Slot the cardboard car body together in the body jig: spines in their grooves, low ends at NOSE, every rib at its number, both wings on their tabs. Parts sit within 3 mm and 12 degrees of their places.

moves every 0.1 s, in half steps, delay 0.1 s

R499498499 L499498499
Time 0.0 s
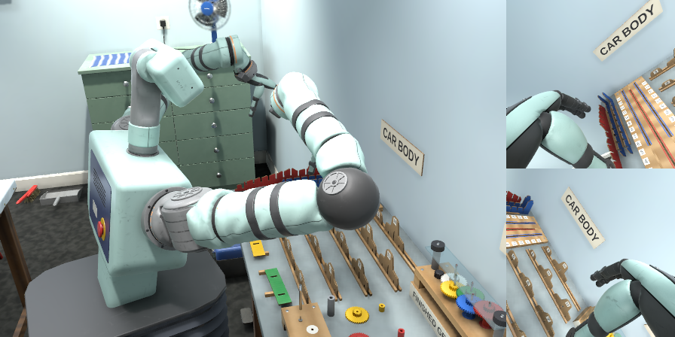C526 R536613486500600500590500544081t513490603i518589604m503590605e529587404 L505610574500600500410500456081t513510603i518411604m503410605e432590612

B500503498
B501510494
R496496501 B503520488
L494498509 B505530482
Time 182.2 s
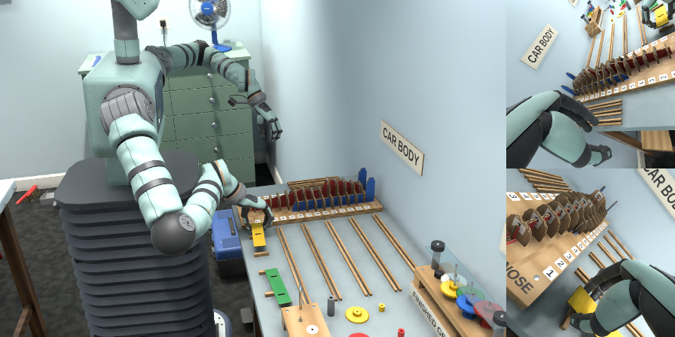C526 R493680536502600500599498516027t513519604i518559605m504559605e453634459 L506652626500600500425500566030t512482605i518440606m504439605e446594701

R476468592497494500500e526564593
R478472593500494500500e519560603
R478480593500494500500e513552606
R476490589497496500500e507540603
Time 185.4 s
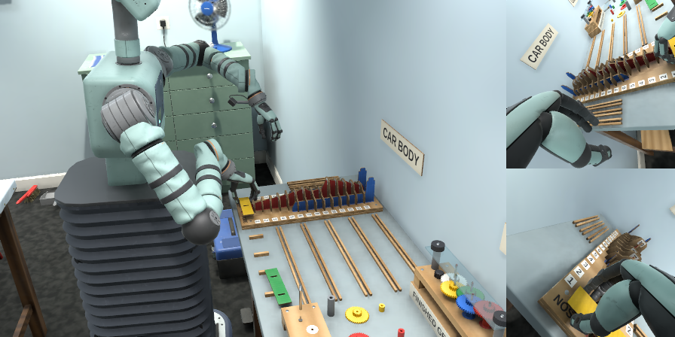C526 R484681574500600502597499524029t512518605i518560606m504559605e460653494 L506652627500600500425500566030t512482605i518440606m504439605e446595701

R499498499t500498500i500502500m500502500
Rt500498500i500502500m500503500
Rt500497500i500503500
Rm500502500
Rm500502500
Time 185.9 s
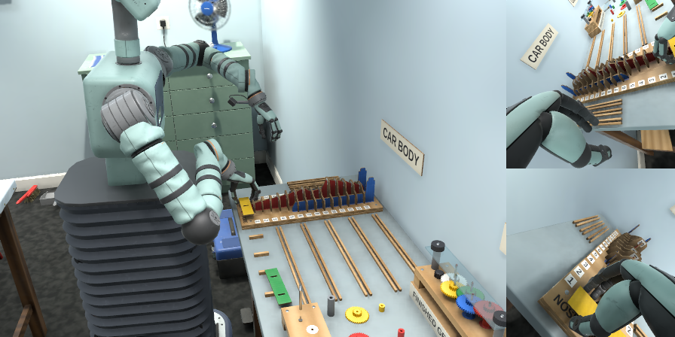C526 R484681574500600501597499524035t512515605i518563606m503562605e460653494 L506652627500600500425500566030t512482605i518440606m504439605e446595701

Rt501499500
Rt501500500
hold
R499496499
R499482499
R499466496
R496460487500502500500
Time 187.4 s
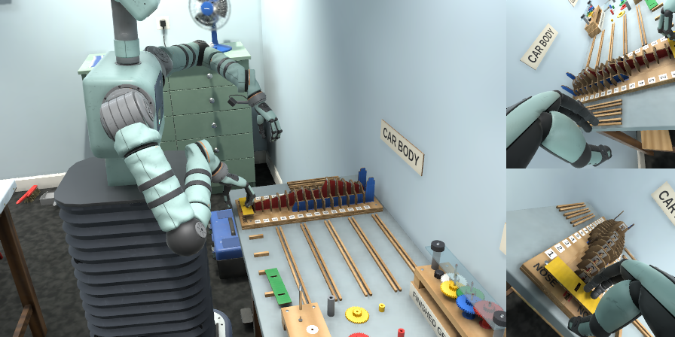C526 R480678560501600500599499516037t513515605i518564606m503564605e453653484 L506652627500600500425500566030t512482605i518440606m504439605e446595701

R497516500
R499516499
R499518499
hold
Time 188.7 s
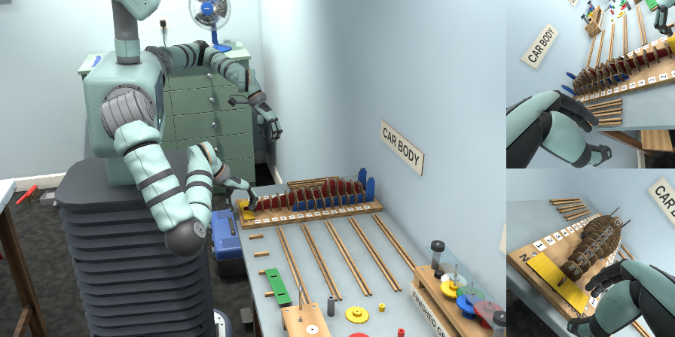C526 R483676553500600500599500516041t513513605i517567605m503567605e453650478 L506652627500600500425500566030t512482605i518440606m504439605e446595701

R529502397500498500500e494404393
R529502397e483396401
R528504398499498499500e474394415
R528504398e470394428
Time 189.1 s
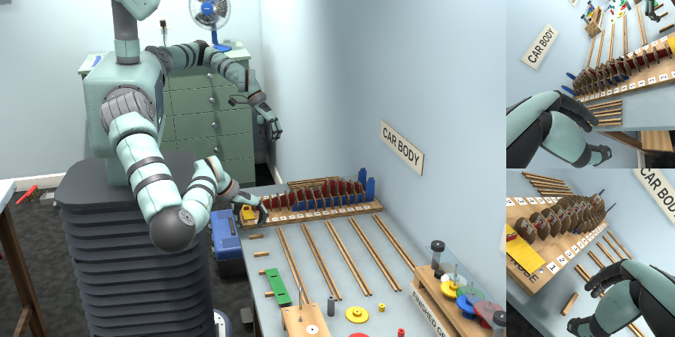C526 R490677530501600500598499518041t513513605i518566605m503566605e452629455 L506652626500600500425500566030t512482605i518440606m504439605e446594701

R528504398500498500500
R528504398
R528504398501498499500
R528504398501498499500
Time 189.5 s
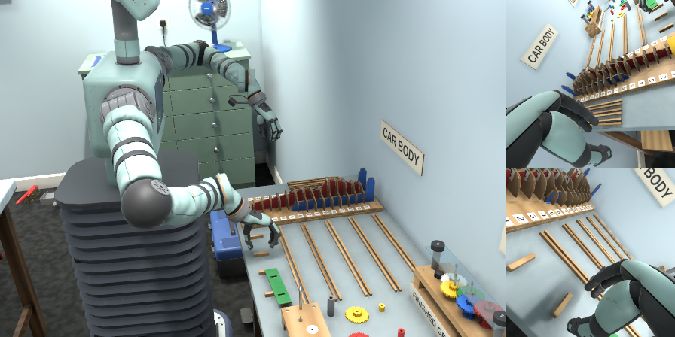C526 R497679507501600500598499519041t513513605i518566605m503566605e445606442 L506652627500600500425500566030t512482605i518440606m504439605e446595701

R528504401500498500500
R524504411500498500500
R519502424
R514502443
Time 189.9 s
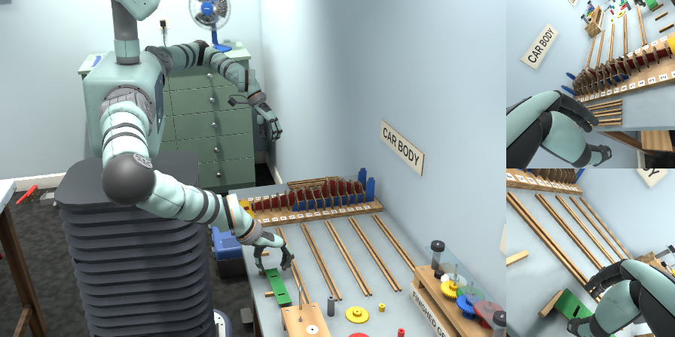C526 R503680486501600500598499521041t513513605i518566605m503566605e440592438 L506652626500600500425500566030t512482605i518440606m504439605e446595701

R508504466499498499500
R504502484
hold
hold
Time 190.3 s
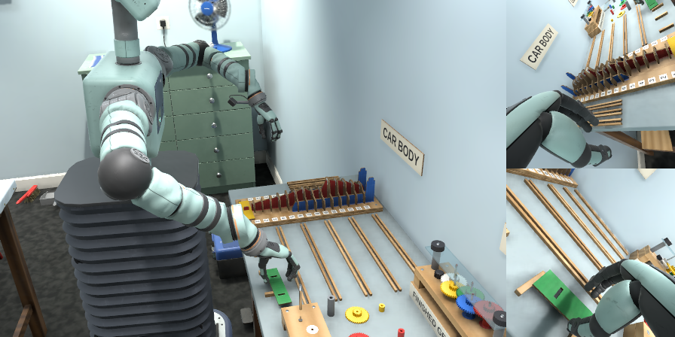C526 R505681479502600500597498522041t513513605i518566605m503566605e439589438 L506652626500600500425500566030t512482605i518440606m504439605e446595701

hold
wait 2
R497496503
hold
hold
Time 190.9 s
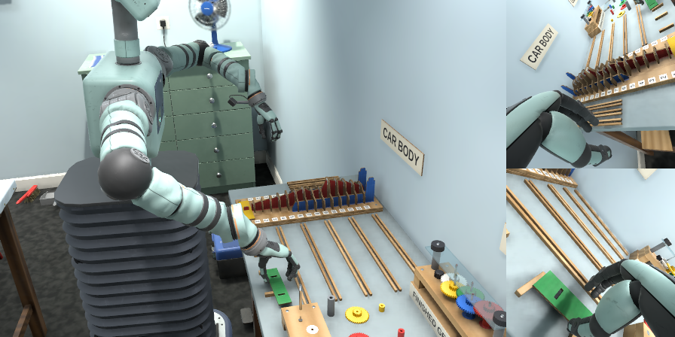C526 R505681479502600500598498522041t513513605i518566605m503566605e439589438 L506652626500600500425500566030t512482605i518440606m504439605e446595701

R497498500
hold
R497500500
R496508499
R496518496503502500500
R497520497
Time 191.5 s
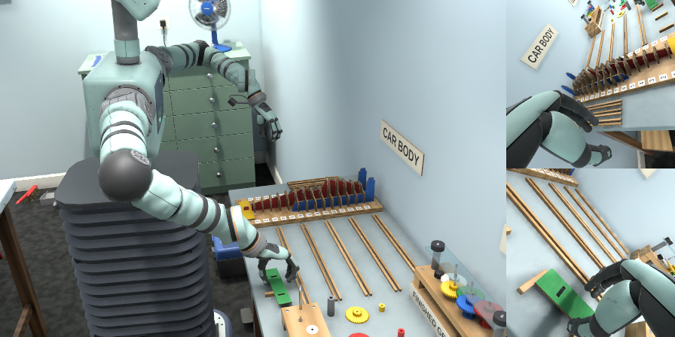C526 R505682479502600500598498522041t513513605i518566605m503566605e439590438 L506652626500600500425500566030t512482605i518440606m504439605e446595701

R497516500
R499508501
hold
hold
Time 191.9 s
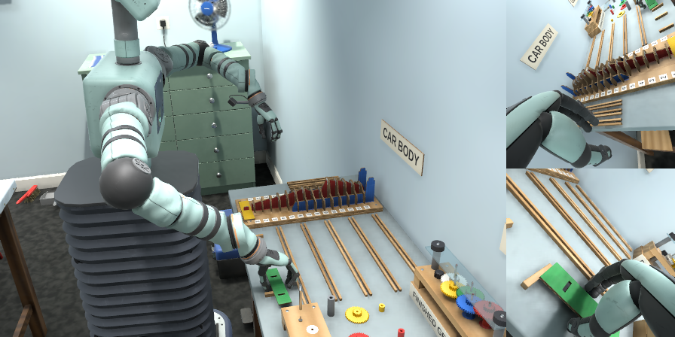C526 R505686479502600501598498521041t513513605i518566605m503566605e439593438 L506652626500600500425500566030t512482605i518440606m504439605e446595701

R497496500t500503500i500497500m500497500
Rt500505500i500495500m500495500
Rt500505500i500495500m500495500
Rt500505500i500495500m500495500
Rt500504500i500496500m500496500
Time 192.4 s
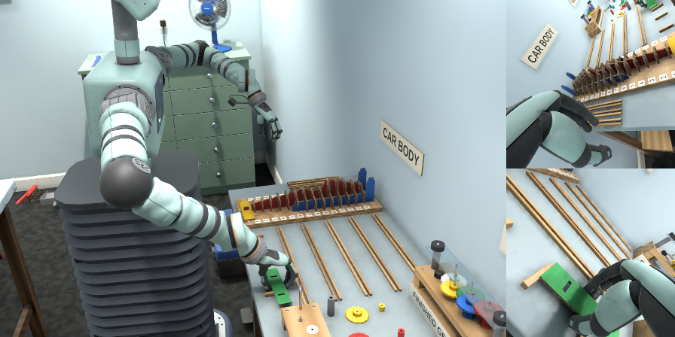C526 R504686479502600501598498521032t513517605i518561605m503561605e438593438 L506652626500600500425500566030t512482605i518440606m504439605e446595701

Rt500501500i500499500m500499500
Rt500505499i500498500m500499499
Rt501508498i500496499m500498499
hold
Rt500508498i500494499m500496499
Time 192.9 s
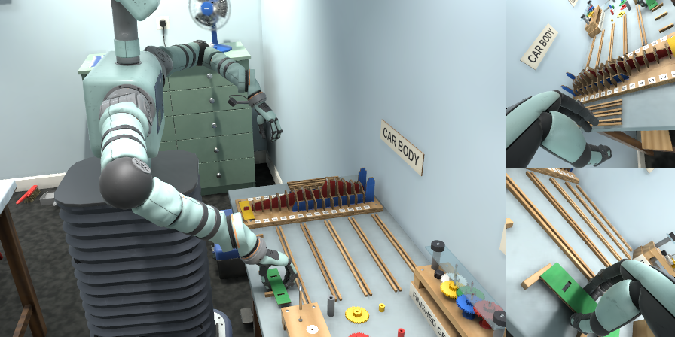C526 R504686479502600501598498521028t513519604i518559605m503560605e438593438 L506652626500600500425500566030t512482605i518440606m504439605e446595701

R499496501
R499486501
R497478500i499495499
R497476500
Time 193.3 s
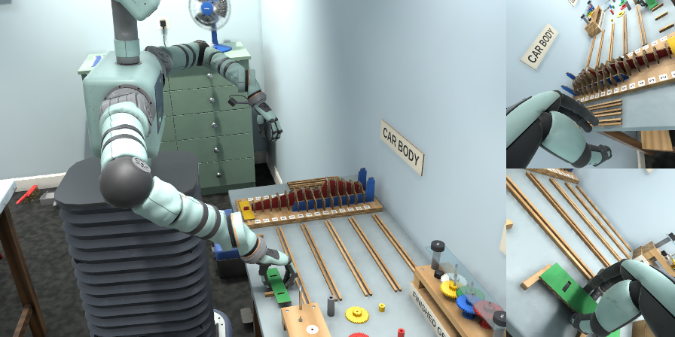C526 R505685479502600501598498521027t513519604i518559605m503559605e438592438 L506652626500600500425500566030t512482605i518440606m504439605e446595701

R499480501
R499488501
hold
hold
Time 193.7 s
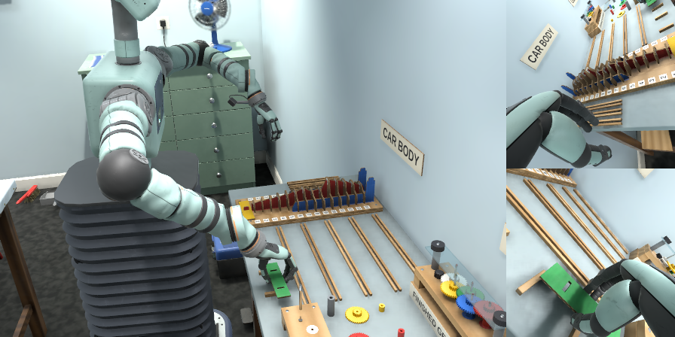C526 R504682479502600501598498521027t513519604i517559605m503559605e438589438 L506652626500600500425500566030t512482605i518440606m504439605e446595701

hold
hold
R511492520
R527488541500500497500
R540484559501500496500e540528511
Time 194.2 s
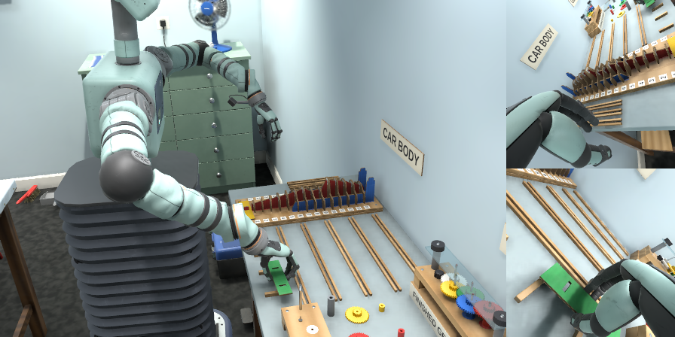C526 R507681482502600501598498521027t513519604i517559605m503559605e439590438 L506652626500600500425500566030t512482605i518440606m504439605e446595701

R551480573501500496500e550536515
R557476579501500496500
R555476580501502496500
R554478579500502494500
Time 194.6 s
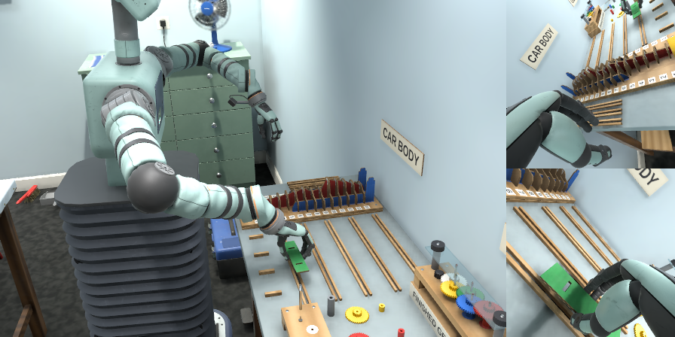C526 R518677498505600502598495521027t513519604i517559605m503559605e449598441 L506652626500600500425500566030t512482605i518440606m504439605e446595701

R554478576501500493500
R554478576
R554478579501502496500
R555478580501502493500
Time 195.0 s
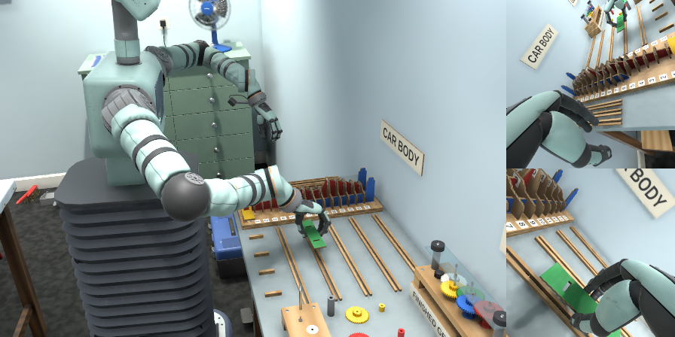C526 R531673515508600502598492520027t513519604i517559605m503559605e462608450 L506652626500600500425500566030t512482605i518440606m504439605e446595701

R554478579
R553478578501500496500
R554478576503500494500e558514566
R555478578501502493500
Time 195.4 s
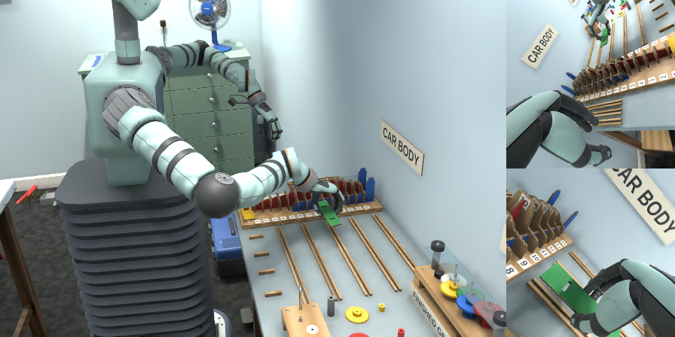C526 R542669531511599503597489519027t513519604i517559605m503559605e475615463 L506652627500600500425500566030t512482605i518440606m504439605e446594701

R555478578501502493500
R554478576
R554478576503500494500
R555480578501500493500
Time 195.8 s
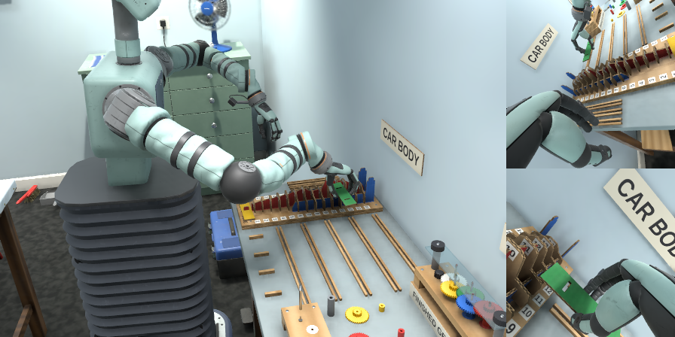C526 R556665551514599504597485518027t513519604i517559605m503559605e486617479 L506652627500600500425500566030t512482605i518440606m504439605e446594701

R555482578501502493500
R554486576503502494500
R553488575503500494500e526484596
R548492568501500493500e519480592
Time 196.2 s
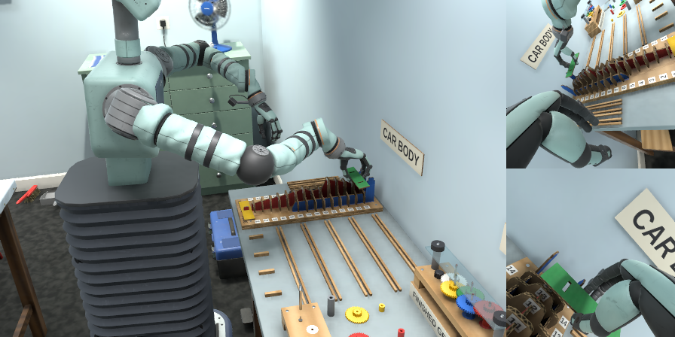C526 R569662569518598505597482518027t513519604i517559605m503559605e494617499 L506652627500600500425500566030t512482605i518440606m504439605e446594701

R541496555
R527502535
R516506518
R507504504
